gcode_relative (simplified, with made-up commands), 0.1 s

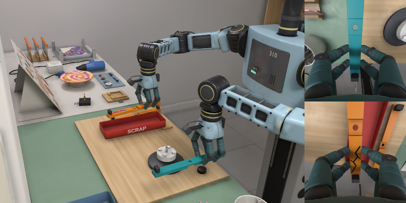R 471 -246 126, 0 0 -100, 23 -97 0, 17, tips 19 -16 129, 19 17 130, -19 17 130, -19 -16 130. L 429 171 139, 0 0 -100, 10 -99 0, 17, tips 18 16 129, 19 -17 130, -19 -17 130, -19 16 130. Base. Camera 868 852 697, -32 -84 -43, -94 35 2

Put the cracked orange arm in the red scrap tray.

T1 G91 G1 X-0.3 Y-1.5 Z-9.7 A0.1 B0.1 C-1.1 S1.8
T2 G91 G1 X0.0 Y0.0 Z0.0 A0.0 B0.0 C0.0 S1.9
